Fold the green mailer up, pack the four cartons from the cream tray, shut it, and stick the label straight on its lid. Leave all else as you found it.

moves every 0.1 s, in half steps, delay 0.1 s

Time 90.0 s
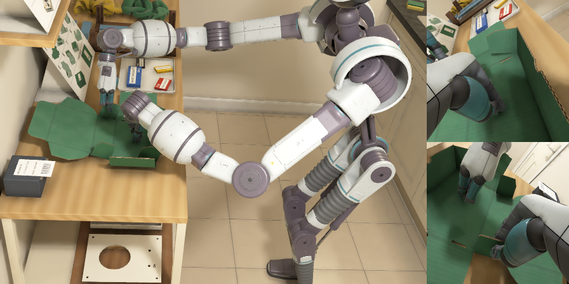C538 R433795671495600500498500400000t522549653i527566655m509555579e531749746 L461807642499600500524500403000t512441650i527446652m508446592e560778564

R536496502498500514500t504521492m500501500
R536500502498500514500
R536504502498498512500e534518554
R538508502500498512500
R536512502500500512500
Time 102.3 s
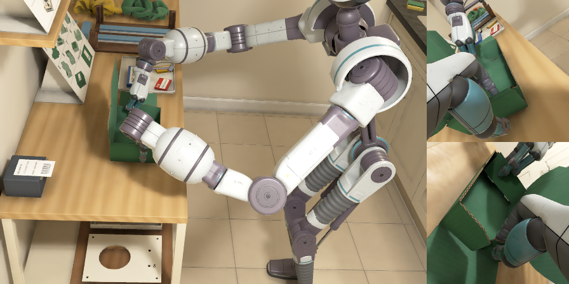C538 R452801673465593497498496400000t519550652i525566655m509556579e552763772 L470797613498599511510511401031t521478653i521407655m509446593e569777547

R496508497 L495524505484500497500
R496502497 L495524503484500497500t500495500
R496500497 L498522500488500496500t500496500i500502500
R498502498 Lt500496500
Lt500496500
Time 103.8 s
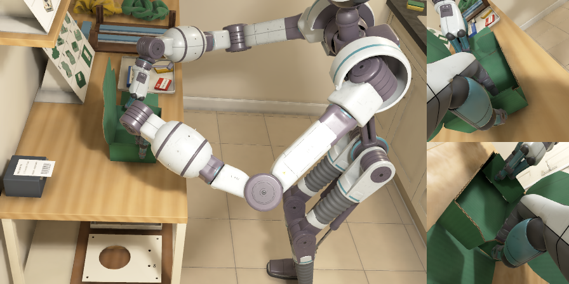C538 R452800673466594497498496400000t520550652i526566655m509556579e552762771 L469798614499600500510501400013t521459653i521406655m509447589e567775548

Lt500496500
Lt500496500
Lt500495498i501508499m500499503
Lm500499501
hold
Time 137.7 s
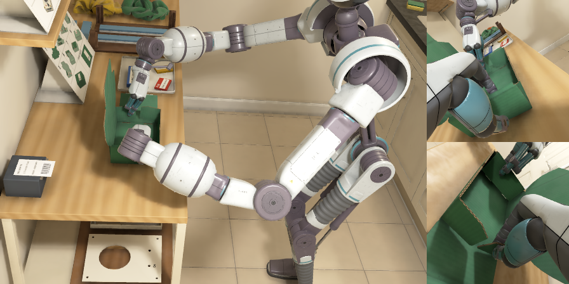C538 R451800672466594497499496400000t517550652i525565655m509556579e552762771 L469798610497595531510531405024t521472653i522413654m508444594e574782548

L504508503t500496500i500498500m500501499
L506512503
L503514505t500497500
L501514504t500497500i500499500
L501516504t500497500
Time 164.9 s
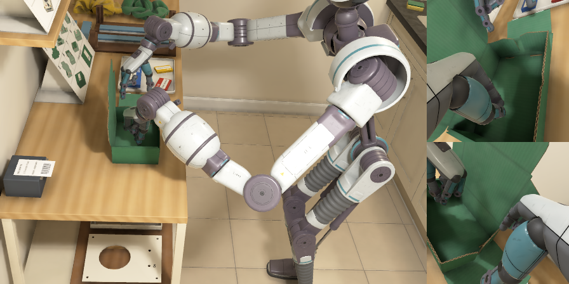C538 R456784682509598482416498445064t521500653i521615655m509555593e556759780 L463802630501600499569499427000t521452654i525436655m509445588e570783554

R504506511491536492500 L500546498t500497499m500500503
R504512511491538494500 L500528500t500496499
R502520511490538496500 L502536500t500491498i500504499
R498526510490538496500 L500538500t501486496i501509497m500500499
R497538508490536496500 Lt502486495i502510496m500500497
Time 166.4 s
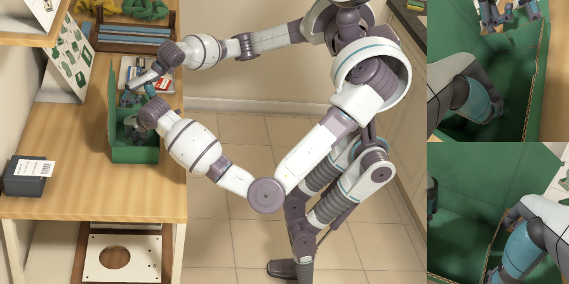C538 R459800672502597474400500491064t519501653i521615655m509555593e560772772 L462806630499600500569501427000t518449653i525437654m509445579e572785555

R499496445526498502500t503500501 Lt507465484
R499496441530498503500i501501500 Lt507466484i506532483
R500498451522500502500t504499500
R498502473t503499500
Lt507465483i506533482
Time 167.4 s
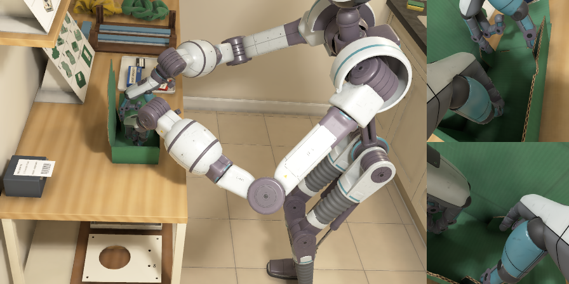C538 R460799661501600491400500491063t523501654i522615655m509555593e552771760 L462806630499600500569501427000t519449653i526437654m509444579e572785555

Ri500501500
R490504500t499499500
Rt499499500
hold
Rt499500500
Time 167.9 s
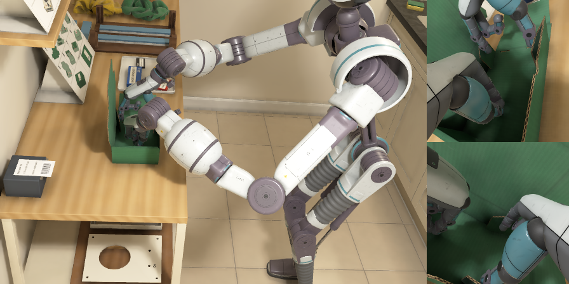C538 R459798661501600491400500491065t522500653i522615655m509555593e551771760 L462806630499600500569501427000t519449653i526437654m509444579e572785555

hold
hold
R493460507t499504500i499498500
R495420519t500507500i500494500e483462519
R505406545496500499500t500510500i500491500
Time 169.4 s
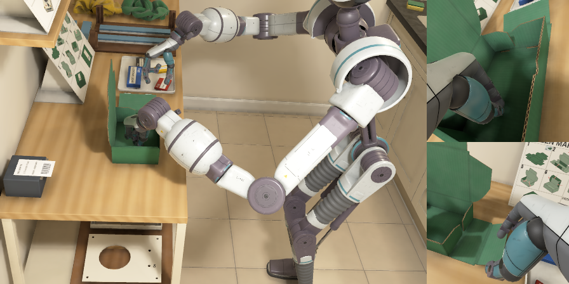C538 R474785709504589454400500490027t521525653i522589654m509554592e588759804 L462806630499600500569501427000t519449653i526437654m509444579e572785555

R496586560460500496500t500498500i499504500m500500501
R497604532466500497500i499508501
R497610508472502497500
R495578493
R495534495494502499500
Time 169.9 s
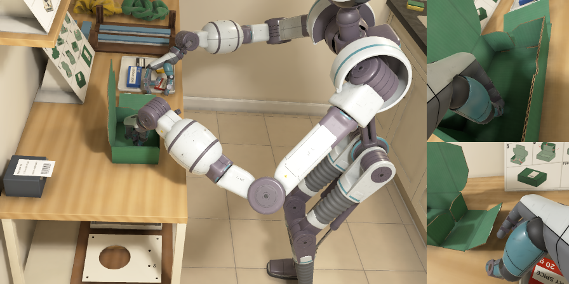C538 R474806715506573432400500491031t521523653i522593655m509554593e600767804 L462806630499600500569501427000t519449653i526437654m509444579e572785555

hold
hold
hold
hold
R499510469
R503516442
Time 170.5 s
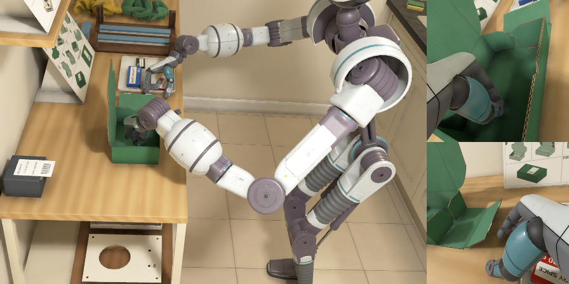C538 R474806715506573432400500491031t521523653i522593655m509554593e600767804 L462806630499600500569501427000t519449653i526437654m509444579e572785555

R506516426e485522479
R502508438
R500502451
R498498465
R498490477506500501500
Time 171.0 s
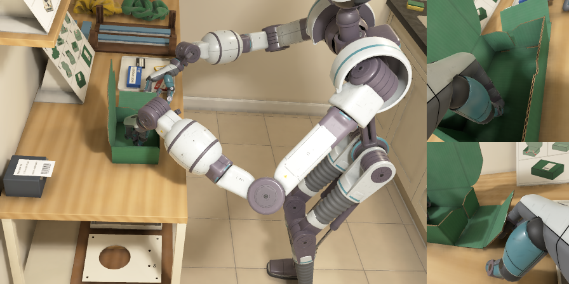C538 R476807700506573432400500491031t521523653i522593655m509554593e597772799 L462806630499600500569501427000t519449653i526437654m509444579e572785555

R499480484514498504500
R499470484521500509500
R499470482524500514500
R499472482523500518500
R499476484521500518500
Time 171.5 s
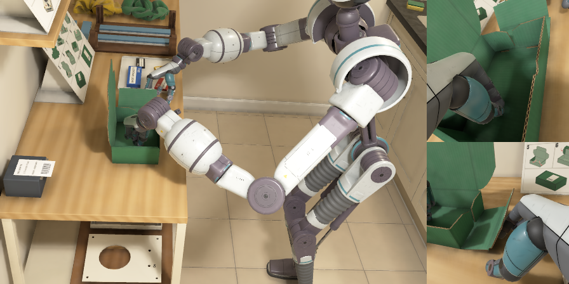C538 R476801697499582443401493491031t521523653i521593655m509554593e594771799 L462806630499600500569501427000t519449653i526437654m509444579e572785555

R500480486519500517500
R498482486518500515500
R501484484518500515500
R499484482518502517500
R499484480518504517500
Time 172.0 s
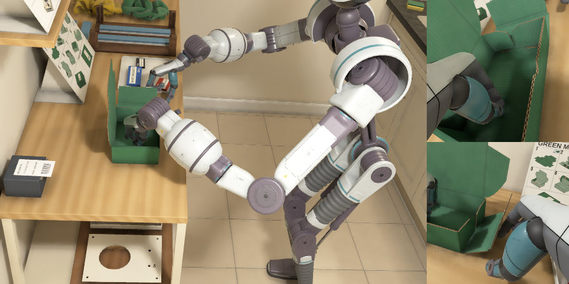C538 R477796694486589457403480489031t521523653i522593655m509554593e593773797 L462806630499600500569501427000t519449653i526437654m509444579e572785555

R500484476518504515500
R501486470518506515500
R502490464516506515500
R502494460516508515500
R501496458516508513500
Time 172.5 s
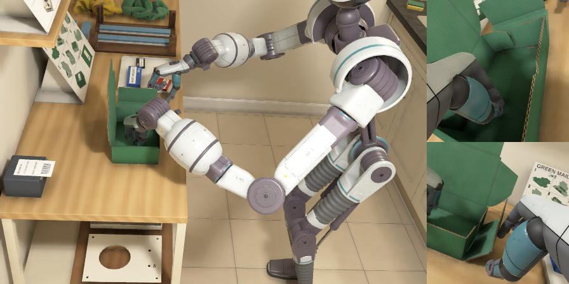C538 R478791688472592471406468491031t521523653i521593655m509554593e591780789 L462806630499600500569501427000t519449653i526437654m509444579e572785555

R501496445522510514500e471538441
R500498437528510515500e461540429
R496500435526510516500e464542423
R493508440520508513500e470536432
R488510451511496506500
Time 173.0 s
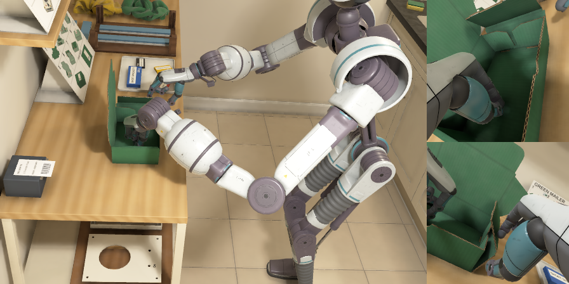C538 R478789675457590492410457492031t521523653i522593655m509554593e584790773 L462806630499600500569501427000t518448652i526438654m509444579e572785555

R484512463507484495500
R483512477504480488500 L500538498498500498500
R488514484503482484500
R492516487503484484500i500499500
R490514488503484484500
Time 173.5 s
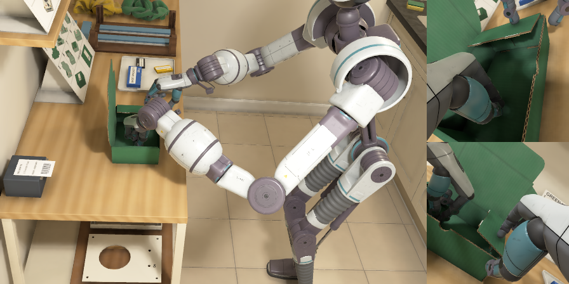C538 R476790668463592492410462479031t521523653i521594655m509554593e577786772 L462806630499600501569501428000t517448652i526438654m509444579e572785555

R489516490503484482500
R489516494505486481500i500498500
R491518494505486481500i500498500
R489518494505488481500
R488520496508486475500
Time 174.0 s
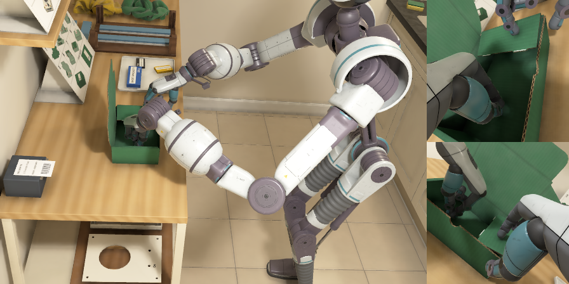C538 R476793666477597492409475467031t521523653i521594655m509554593e571781773 L462806630499600501569501428000t517448652i526438654m509444579e572785555

R486522500511486469500i500498500
R487520506510490473500
R488516510507494481500i500498500
R492514513504496488500
R493510515
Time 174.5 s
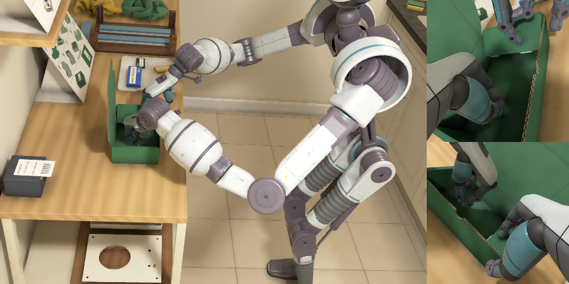C538 R475796667495600498410495457031t521523653i522594655m509554593e563776771 L462806630499600501569501428000t517448652i526438654m509444579e572785555

R494508513
hold
hold
Ri499497499
hold
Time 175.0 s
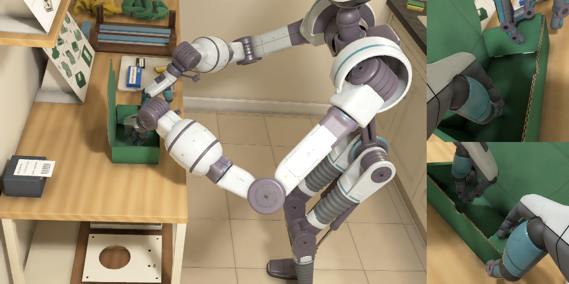C538 R475797668497600498410496456031t521523653i522594655m509554593e564776772 L462806630499600501569501428000t517448652i526438654m509444579e572785555

R493506507500494502500
R490506511500478502500
R489506516499466504500e506474535
R492506515497462504500e506472537
R491506517497462504500
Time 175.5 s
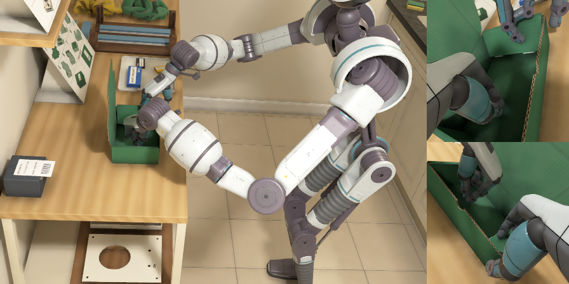C538 R475797670495600497419494442031t521523653i522592654m509554593e565772777 L462806630499600501569501428000t517448652i526438654m509444579e572785555

R490508515495462503500
R486506512495460503500
R484506512496460501500
R484506512496460501500
R482508511493462503500
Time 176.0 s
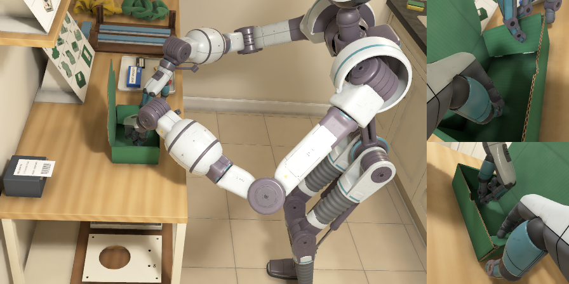C538 R473797673494600492444490418031t521523653i522593654m509554593e564766781 L462806630499600501569501428000t517448652i526438654m509444579e572785555

R482508511493462503500i499499500
R480508511493462503500
R478508511494460501500
R476510508492460501500i499498500
R477510504496464499500
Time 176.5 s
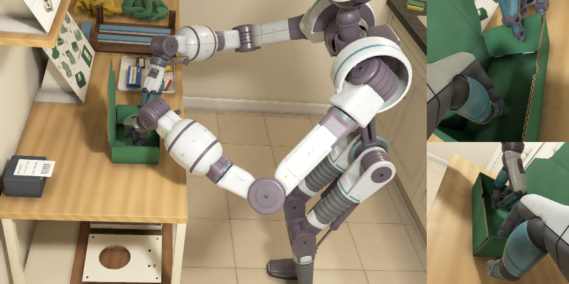C538 R470798675496599484475484404031t521523653i521594655m509554593e560765778 L462806630499600501569501428000t517448652i526438654m509444579e572785555

R478510496504468499500
R481508491510470500500
R482508487512470500500
R485510490511476498500
hold
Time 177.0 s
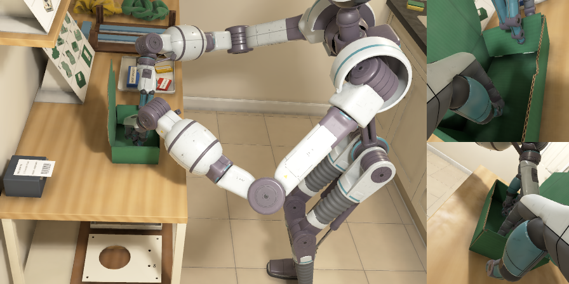C538 R467798673500599487503487401031t521523653i522593655m509554593e551763769 L462806630499600501569501428000t517448652i526438654m509444579e572785555

R494508499504498499500
hold
Rm499501501
R494510499t500501500i500499500 L502536498
R495514495506500499500t500504500 L502526498
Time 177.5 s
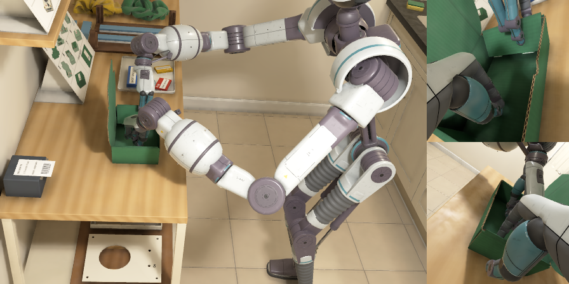C538 R467798673500599489506489401031t521523653i522593655m508554592e550762769 L462806630499600501569501428000t517448652i526438654m509444579e572785555

R495516493512500500500m500500501 L500514498
R496520489516500501500t500504500i500499500 L500502498
R495522491516500501500t500503500i500499500 L500490498t509466484
Rt500503500i500500499 L500480500
R498518498t500503500i500501500 L498476500
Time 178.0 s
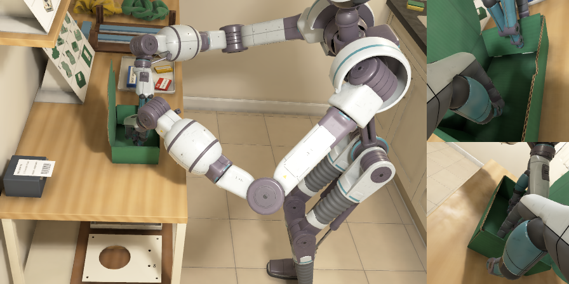C538 R466799672499600499507499400025t522527653i522592655m508553588e547760767 L463805629500600500569500427000t517447652i526438654m509444579e571784554

Rt500503500i500501500
Rt500503500i500501500 L498498500
Rt500503500 L498504500
Lt508469486i506530485m500499498
Rt500503500i500501500 Lt507476489i505523489m500499497
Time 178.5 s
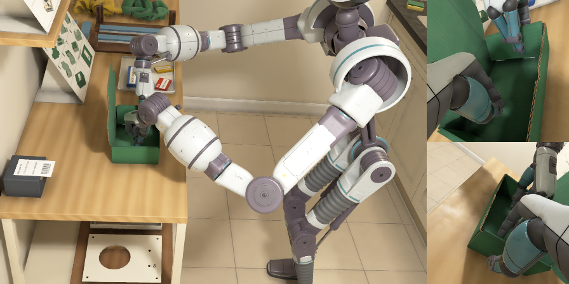C538 R466799672499600499506499400022t522532653i522594654m508553588e547760767 L463802630500600500569500427000t517447652i526438654m509444579e570783554

Lt506484493i504516493m500499497
Lt505491496i503509497m500499497
Rt500502500i500501500 Lt503499499i500501500m500499497
Lt502504501i495496501m500501502
Rt499502500 Lt503502500m500502506
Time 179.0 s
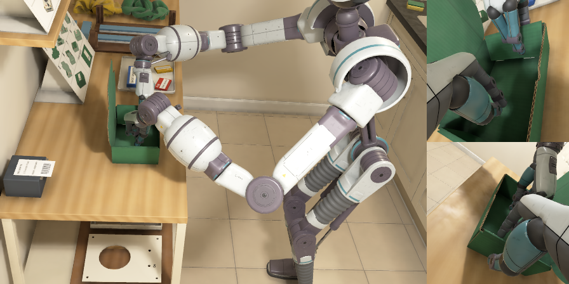C538 R466799671499600499506499400019t522535653i522595654m508553588e547760766 L463802630500600500569500427000t517447651i529437655m509443574e570783554

Rt499502500 Lt503501500i499498500m500502508
L496504499i500496501m500501508
Rt500502500 Li500496501
hold
Rt500502500
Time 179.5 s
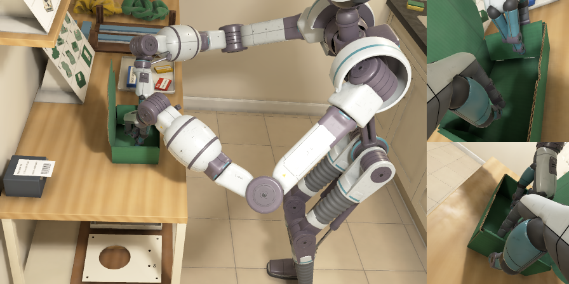C538 R466799671499600499506499400017t521538653i522596654m508553588e547760766 L462802630500600500569500427000t516450651i528439654m509445585e570783554

Li500495501
Rt500502500 Lt503500499
hold
Rt500502500 Lt503500500
hold
Rt500502500
Lt503499500
Rt500502500 Li500494502
hold
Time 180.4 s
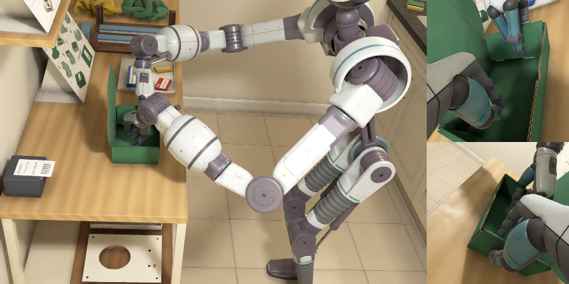C538 R466799671499600499506499400012t522542653i522596654m508553588e547760766 L463802630500600500569500427000t516451651i528440654m509445585e570783554

hold
Rt500502500 Lt502492497i502507497m500500501
Lt504478491i503523489m500501500
Rt500503499i501494500m500501504 Lt505469486i505530483m500500497
Rm500501503 Lt505478490i506521489
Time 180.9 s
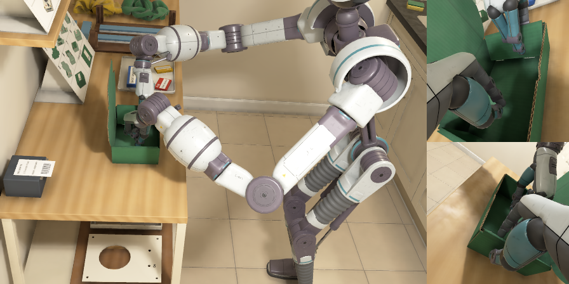C538 R466799671499600499506499400011t522543653i522596654m508553588e547760766 L463802630500600500569500427000t516448649i525438654m509446585e570783554

Rt500505498i501493499m500501501 Lt505486494i506513494m500500496
Rt500507498i500494499m500501501 Lt505495497i505506498m500500496
R500516502t500508498i500494500 Lt503502500i503500501
Rt500509498m500500501 Lt501510503i496491504m500499497
Rt501510497i501493499 Lt502518504i497488504m500500514
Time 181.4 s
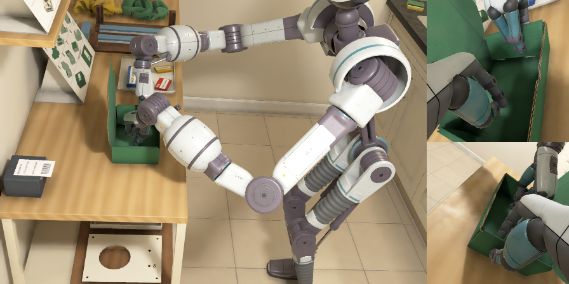C538 R466800672499600499507499400008t522544652i522590654m509555586e547760766 L462802629500600500569500427000t516445648i531439654m509445579e570783554

Rt501512497i501492499 Lt502513503i499492502
R500514500500502498500t501513496i501491498 Lt501508502i499498501
R500514500t501514496m500499500 Lt501504501i498502499
Rt501515495i501491498 Lt501502501
Rt502516495i501491498 Lt502500501i499502499
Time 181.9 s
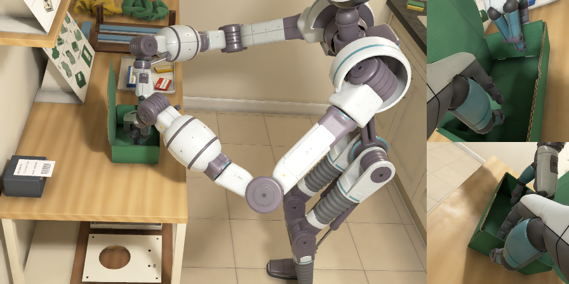C538 R466800672499600500506500400006t522545653i522587654m509555585e547760766 L462802630500600500569500427001t519460652i527433656m509445593e570783554

Rt502516495i501490498 Lt502498500i500504499m500500499
Rt502517495i501489498m500500499 Lt503483495i502516493m500501496
Rt502517494i501488498 Lt501500500i499496501m499500500
Rt502518494i501487498 Lt500501501i497492502
Ri502486497 Lt500502502m500500502
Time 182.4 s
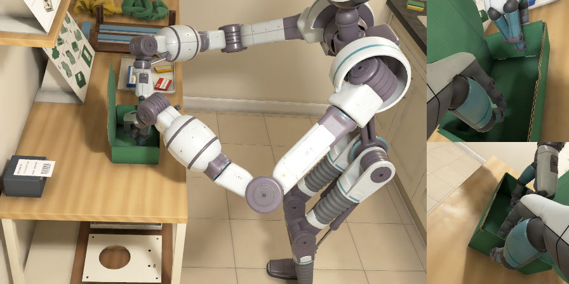C538 R466800672500600500506500400004t522547652i522587654m509555584e547760766 L462802630500600500569500427000t521457651i529439654m508446592e570783554

Rt503519493i502485496 Lt500499501i498497501
Ri502484496 Lt500497500
Rt503520492m500500499 Lt501496500i500501500
Rt503521492i502483496
Rt503522492 Lt501497501
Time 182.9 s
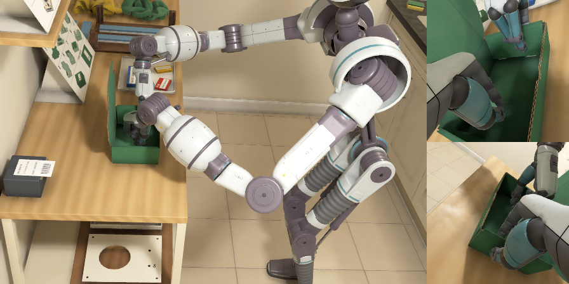C538 R466800672500600500506500400003t522548652i522586654m509555583e547760766 L462802630500600500569500427000t521455653i526434655m509446593e570783554

R500512500t503522491i503481495 Lt500497501i499501500
Lt500496500
Rt503523490i503480494m500500499 Lt500496499i500505499
Rt503524490i503479494 Lt502483494i503519493m500500497
Rt504524490i504478494 Lt503479491i505523490m500501496
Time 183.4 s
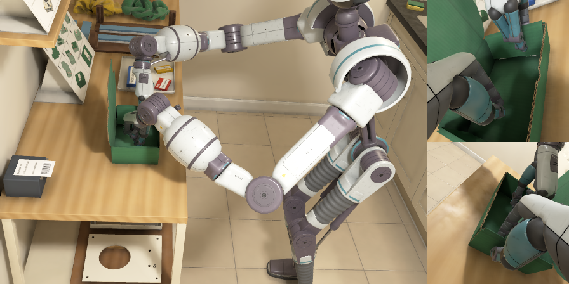C538 R466800672500600500506500400002t522549651i522586654m509556582e547760766 L462802629500600500569500427000t521452653i525435655m509446593e570783554

Rt504525490i504477494m500499499 Lt501494498i501504498m500500496
Rt504526489i504476493 Lt501497499i501500500m500500496
Lm500500496
Rt504527488i503474492m500500499 Lm500500496
Rt503521492i502480495 Lt500498499
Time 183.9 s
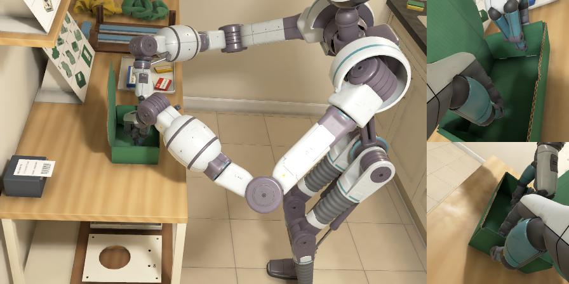C538 R466800672500600500506500400001t522549651i523586654m509555581e547760766 L462802630500600500569500427000t521451653i526435655m509446586e570783554

R503508496t501507498i501493499
Rt500499500i501500500m500500501 Lm500500501
R500506498i501500500 Li500502499
R500506498502500500500t500499500i501500500
R500506498510500502500i500501500
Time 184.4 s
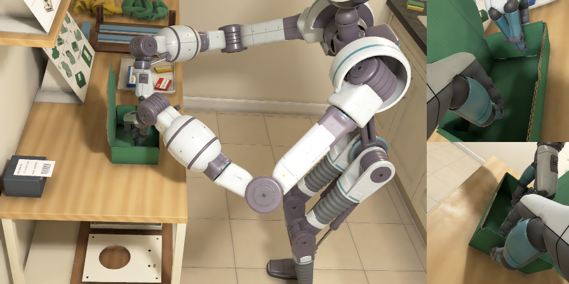C538 R466800672500600500506500400005t522547652i523588654m509556580e547760766 L462802629500600500569500427000t521452653i526435655m509446585e570783554

R501508496518500501500t500498500i499502500
R501508496522500502500i499503500
R501508496522502502500t501498500
R501508496520502501500
R501512496520500499500
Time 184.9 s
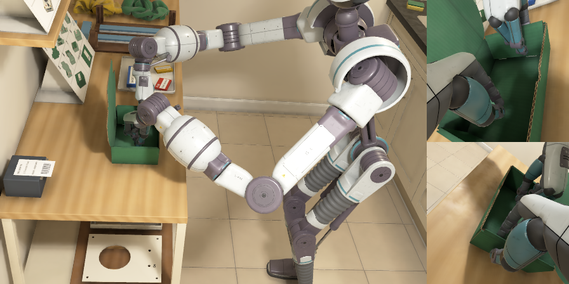C538 R466801671499599515506515401010t522544652i522592654m509556580e543757763 L462802629500600500569500427000t521451653i526435655m509446585e570783554

R501512496518500501500
R498514498518500501500i501498500e484484485
R500514500512500500500i501498499m500499501
R500512500508500499500t500501499
R500514502i501498499
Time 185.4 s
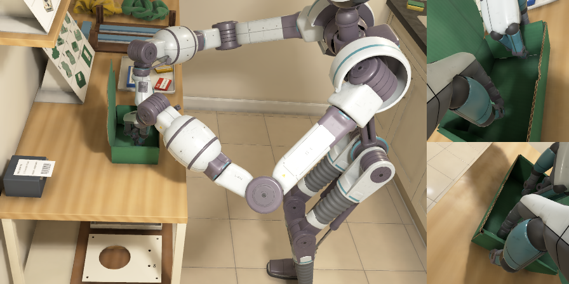C538 R466803671498596527506527404011t523543652i523592654m509555581e539754760 L462802629500600500569500427000t521451653i526435655m509446585e570783554

R500512502t499502499i500498500
R500512502502502500500t498496501i499502501m500499512
Rt499500500i499498501m500499510
Rt500506499i500493500m500500504
R500504502t502510497i501490499m500500496
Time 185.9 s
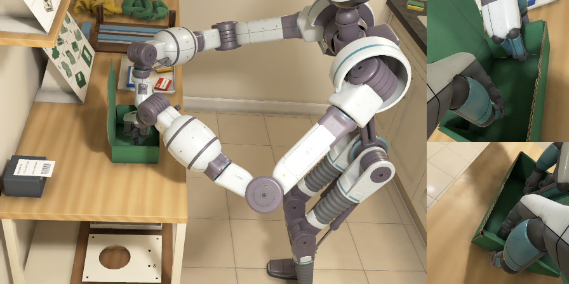C538 R466804671499596529506529404013t521540652i522592654m509554590e539754759 L462802629500600500569500427000t521451653i526435655m509446585e570783554

Rt501508498i501493499
Rt501506499i501496500m500500496
Rt501505499i500497500m500500496
Rt502514496i502488498
Rt503526491i503475494m500501498
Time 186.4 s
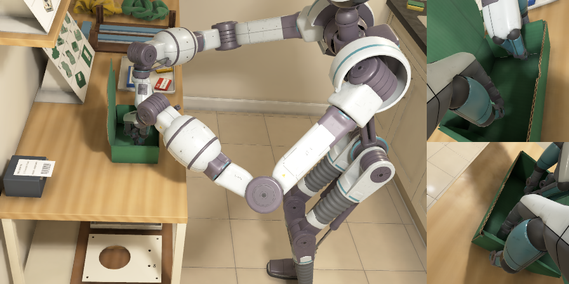C538 R466804671499596529506529404011t522541652i522590654m509554583e539754759 L462802629500600500569500427000t521451653i526435655m509446585e570783554

Rt504533487i505468491m500501498
Ri505472491m500501497
Rt504534486i504473491
hold
Rm500499498
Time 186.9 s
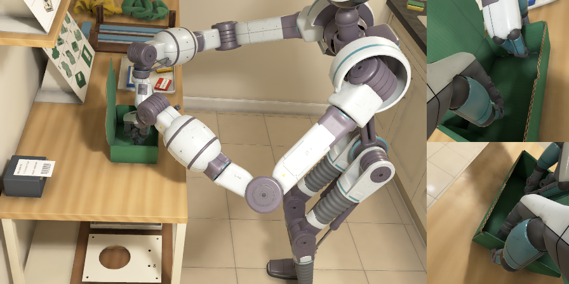C538 R466804671499596529505529405005t522545652i523583653m509557581e539754759 L462802629500600500569500427000t521451653i526435655m509446585e570783554

hold
hold
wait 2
Rt503521492i503483495 L500512500
R500502500496500499500t501505498i501496499m500500499 L500522500
R500494502486502500500t500499500i500501500m500500501 L500530500
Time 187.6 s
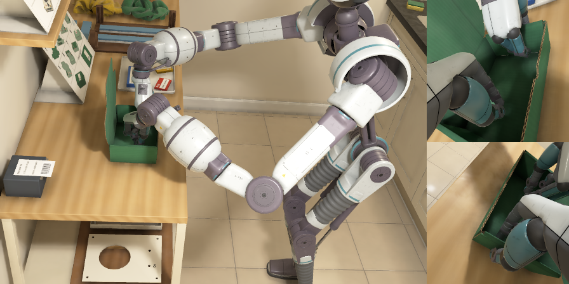C538 R466804671499596529506529404006t523544652i523583653m509557580e539754759 L462804629500600500569500427000t521451653i526435655m509446585e571784555

R501486508474506500500m500500501 L500528500
R500482512468506499500t500501500 L500528502
R500486514470504499500i500499500m500500499 L502536500
R497490516470502499500m500499499 Lt501491498i501507498
R494494511470500499500i500498499 L502538498t503478492i503520492
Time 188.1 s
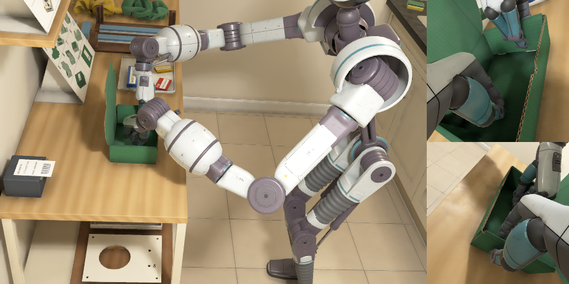C538 R467801672500600506503506400008t523543653i523587654m509557580e546759766 L462806630499600501569502427000t520452653i526436655m509446585e572785555

R492490511470500499500i500497499 Lt505466485i506532484m500499498
R492488509470500499500i500496499 Lt505465484i506534482m500500497
R494494509470502499500 Lm500500496
R495502507470500497500 Lm500500496
R489512506472500497500
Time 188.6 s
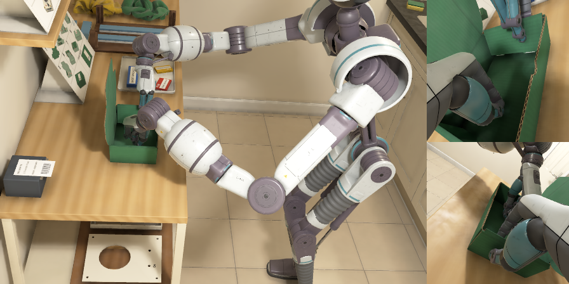C538 R467799673500598480503480402008t523544653i523586653m509557580e553765770 L462806630499600501569502428000t519449652i526438654m509445581e572785555

R485516504476500500500i501496500 Lm500499498
R488520498486500500500i501495500
R493520493 Lm500499499
R495522491i500497499
R495528493e500504498
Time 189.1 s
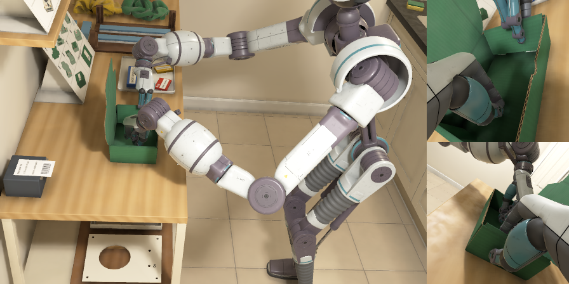C538 R466800673500595469503469405006t523543653i523582653m509557578e556769769 L462806630498600501569502428000t518449652i526438654m509444579e572785555

R495530493m500500502e500504498
R495532493t500501499m500500503e501506496
R495538491i499500500e501510492
R496542489501500496500i499501500m500500504e502512490
R496546487
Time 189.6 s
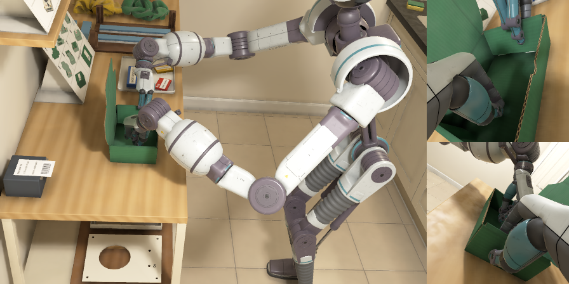C538 R466801672499595468503468405008t523542652i523583653m509558577e556769769 L462806630498600501569502428000t518449652i526438654m509444579e572785555

R496548485t499503499m500499505
R496550487i499500500
Rt499498501i499504502m500497518
Rt499497501i499501502m500497516
Ri500499501m500498514
